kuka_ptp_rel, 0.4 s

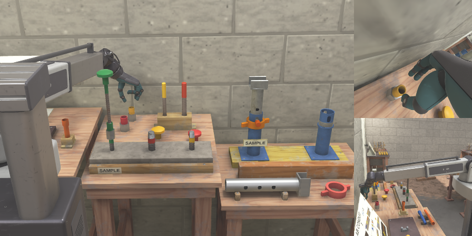R joints 10 80 287 -33 -61 64, 857 -225 867, -1 0 -100, 45 -89 0, 40, tips 15 20 122, 23 75 123, 6 75 123, -9 32 78, -18 32 70. Torso joints 695. Base. Camera -829 -454 1566, 90 1 -43, 1 -100 -2

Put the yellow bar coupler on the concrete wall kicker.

PTP_REL {A1 0.16, A2 -2.36, A3 5.7, A4 -0.72, A5 2.05, A6 1.36}
GRIP(31.3)
SET_thumb({thumb_x -0.2, thumb_y 4.3, thumb_z 0.0})
SET_index({index_x 0.1, index_y -3.1, index_z 0.0})
SET_middle({middle_x 0.0, middle_y -4.1, middle_z 0.0})
